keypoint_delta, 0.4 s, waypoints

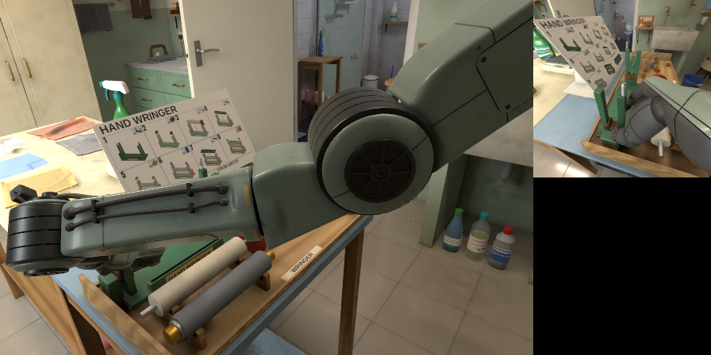R -271 399 499, -43 83 36, 67 2 74, 23, tips 20 27 149, 20 86 151, 8 52 91, -13 48 80. Base. Camera 1282, -2 45 89, 100 4 0

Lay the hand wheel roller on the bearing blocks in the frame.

R499500500442499432562501568t500459498i511538499m500569560r500500500 B500500500
